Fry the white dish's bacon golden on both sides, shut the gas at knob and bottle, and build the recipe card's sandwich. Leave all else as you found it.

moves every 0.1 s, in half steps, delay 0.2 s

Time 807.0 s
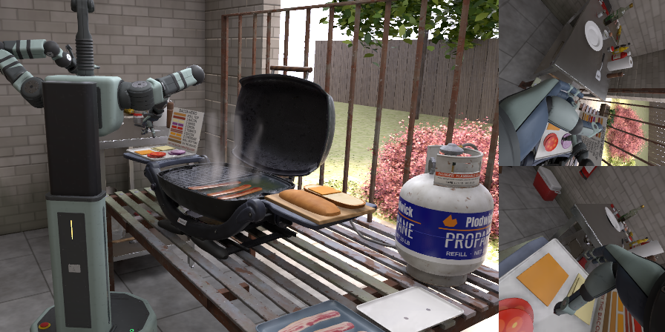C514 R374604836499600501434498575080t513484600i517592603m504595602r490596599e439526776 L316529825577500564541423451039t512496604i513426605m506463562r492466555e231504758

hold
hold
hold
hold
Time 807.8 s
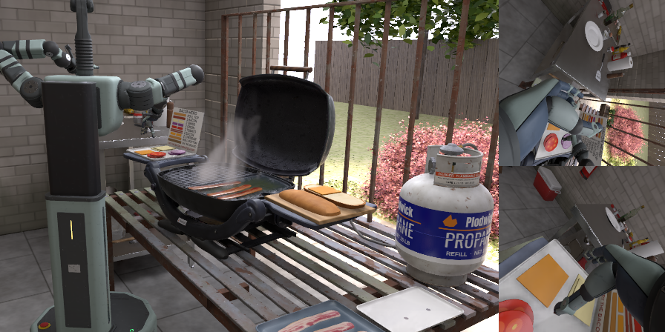C514 R373607835499600501435498576080t513485601i517590604m504594603r490595599e439526777 L315529825577500564541423451039t512496604i513426605m506463562r492466555e231504758

R486566486502506500500t500502501i501502499m500498501r500499501
R492554489t500508502i500499500m500498501r500499500
R497536494t500491498i501510497m500502500
R500516498t500495499m500500501
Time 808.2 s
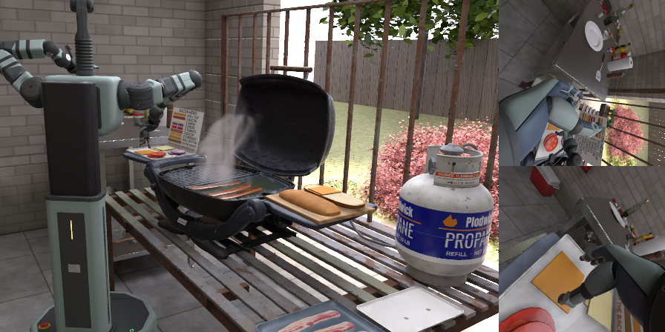C514 R371619833499600502437498578080t513493604i517583606m504591604r490592601e437533781 L315530825577500564541423451039t512496604i513426605m506463562r492466555e231504758

R502504498
hold
hold
R500502498
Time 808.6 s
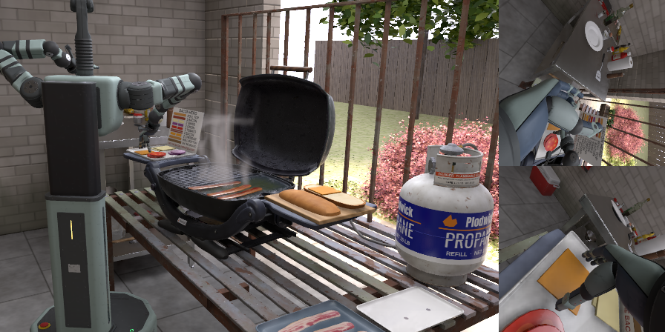C514 R371622833499600502437498578080t513488603i518590604m504591605r490591601e436535781 L315529825577500564541423451039t512496604i513426605m506463562r492466555e231504758

R500506498
R500508498
R500506498
R500504498
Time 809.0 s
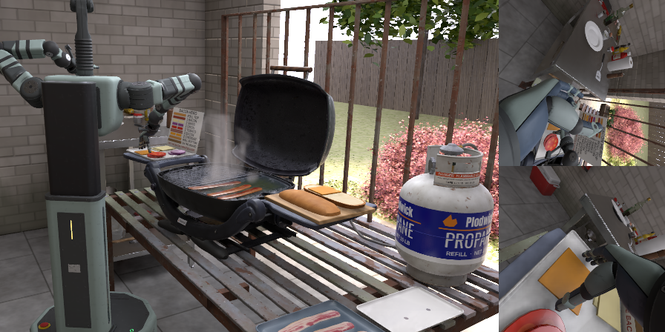C514 R371623833499600502437498578080t513488603i518591604m504591605r490591601e436535782 L315529825577500564541423451039t512496604i513426605m506463562r492466555e231504758

R500504498
hold
hold
hold
